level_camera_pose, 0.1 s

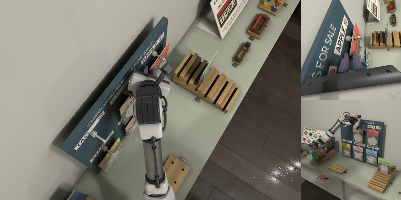R -6 772 407, 0 61 79, 93 29 -23, 13. Base. Camera 1162, 0 93 37, 100 0 0
R498693352500561579593529477013 B500500500

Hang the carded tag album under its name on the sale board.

R497690349500561579593529477013
